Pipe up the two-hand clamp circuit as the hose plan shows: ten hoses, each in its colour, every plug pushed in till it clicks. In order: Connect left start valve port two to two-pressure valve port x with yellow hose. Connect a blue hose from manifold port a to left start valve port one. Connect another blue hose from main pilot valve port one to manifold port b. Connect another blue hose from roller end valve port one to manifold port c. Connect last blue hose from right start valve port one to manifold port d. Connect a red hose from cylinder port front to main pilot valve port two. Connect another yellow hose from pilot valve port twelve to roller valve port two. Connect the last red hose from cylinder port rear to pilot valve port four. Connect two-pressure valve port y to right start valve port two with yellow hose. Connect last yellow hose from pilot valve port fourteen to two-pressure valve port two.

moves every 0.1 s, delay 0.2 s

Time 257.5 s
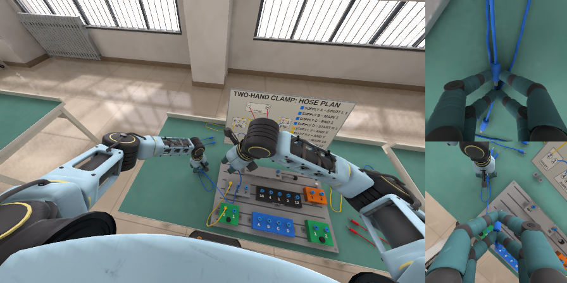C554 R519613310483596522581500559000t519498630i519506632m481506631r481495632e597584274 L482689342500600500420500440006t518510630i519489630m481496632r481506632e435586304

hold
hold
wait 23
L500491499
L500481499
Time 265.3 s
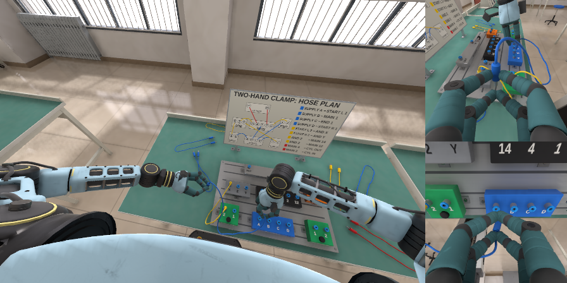C554 R556662280495595469599500483000t519498630i519506632m481506631r481495632e615585251 L493646300590544497497500400006t518510630i519489630m481496632r481506632e389577274

hold
Rt500531476
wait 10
R497504501498500501500
R495508502496500501500
R493511502496500501500
R495511501497500501500
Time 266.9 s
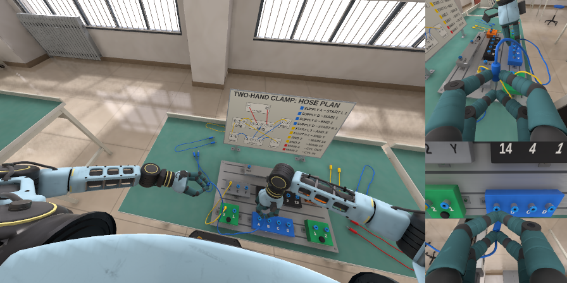C554 R555663281494594467599500483000t519498630i519506632m481506631r481495632e614587253 L493646300590544497497500400006t518510630i519489630m481496632r481506632e388577274

R497509500
R499507499499500500500
R501505498
R503504498
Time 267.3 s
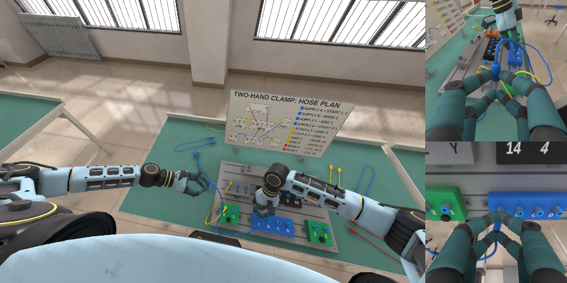C554 R554667281494593464599500483000t519498630i519506632m481506631r481495632e611589254 L493646300590544497497500400006t518510630i519489630m481496632r481506632e389577274

R503503499
Rt500530477i500454456m500456459r500546455
R502501499t500527480i500457462m500459465r500543462
Rt500524484i500461469m500463471r500539468
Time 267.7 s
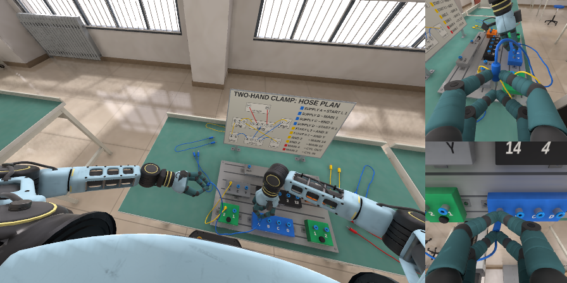C554 R554668281494593464599500483000t519498630i519506632m481506631r481495632e612589254 L493646300590544497497500400006t518510630i519489630m481496632r481506632e389577274

Rt500521487i500465474m500467476r500535474
Rt500518490i500470480m500472482r500531480
Rt500514493i500475485m500477487r500525485
Rt500510495i500481489m500483491r500520489
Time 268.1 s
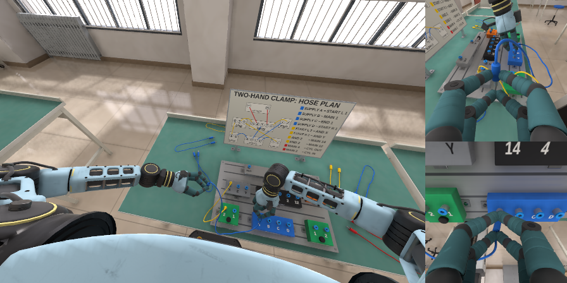C554 R554668281494593464599500483000t519498630i519507632m481506631r481495632e612589254 L493646300590544497497500400006t518510630i519489630m481496632r481506632e389577274

Rt500508496i500485492m500486493r500516492
Rt500509496i500483491m500485493r500517491
Rt500510495i500481490m500484492r500519490
Rt500511495i500480490m500482491r500520489
Rt500512494i500479489m500481490r500521488
Ri500478488m500480490r500523488
Rt500513493i500477487m500479488r500524486
Rt500514493i500475486m500478488r500525486
Rt500515492i500474485m500477487r500526485
Ri500473484m500476486r500527484
Rt500516491i500472483m500475485r500528482
R501501498i500471482m500474484r500529481
R503501498t500517490i500470481m500473483r500530480
R504501498t500515492i500473484m500475486r500527484
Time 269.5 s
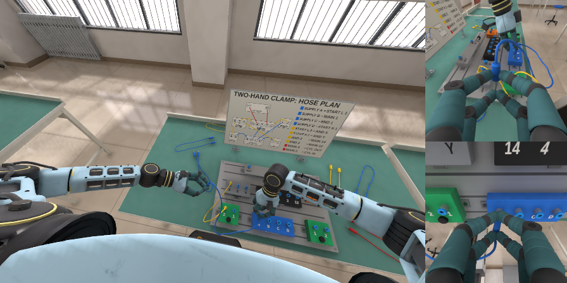C554 R555668281494593464599500483000t519498631i519507632m481506631r481494632e612589254 L493646300590544497497500400006t518510630i519489630m481496632r481506632e389577274

R505502498t500511494i500479488m500481490r500522488
R505503497t500507497i500485493m500487495r500515493
R504505497t500505498i500488494m500490496r500513494
R503506498t500506498
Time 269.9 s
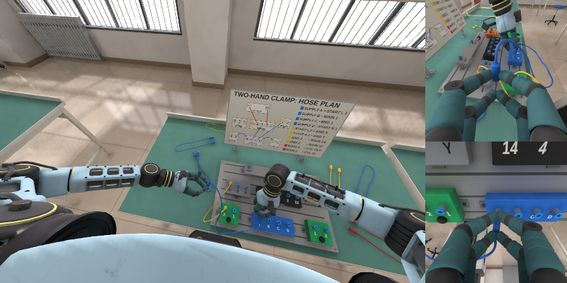C554 R556668281494593464599500483000t519498631i519508632m481506631r481494633e612588253 L493646300590544497497500400006t518510630i519489630m481496632r481506632e389577274

R502507499t500507497i500486494m500488495r500515493
R501508499t500508496i500484493m500487494r500516492
R501509499t500509496i500483492m500486493r500518491
R502510498t500510495i500482491m500485492r500519490
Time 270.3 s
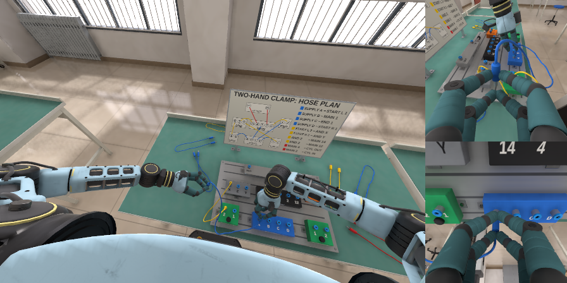C554 R556669281494593464599500483000t519497631i519508633m481506631r481493633e612589253 L493646300590544497497500400006t518510630i519489630m481496632r481506632e389577274

R502512498i500481490m500484492r500520490
R503513498t500511494i500479489m500482491r500521489
R503512498t500512494i500478489m500481491r500522489
Rt500513493i500477487m500480490r500523488
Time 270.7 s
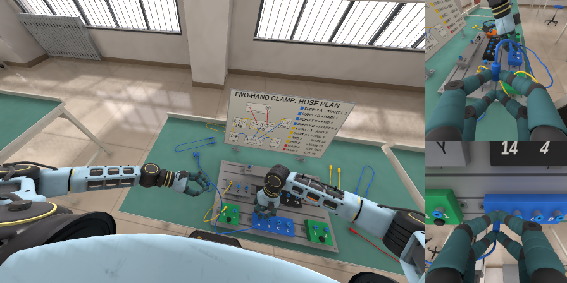C554 R556671281493593463599500483000t519497631i519508633m481506631r481494632e612590254 L493647301590544497497500400006t518510630i519489630m481496632r481506632e389577274

Ri500476487m500479489r500524487
Rt500514492i500475485m500478488r500525486
Rt500515492i500474485m500477487r500526485
Ri500473484m500476487r500527484
Rt500516491i500472483m500474486r500528483
Ri500471482m500473485r500529482
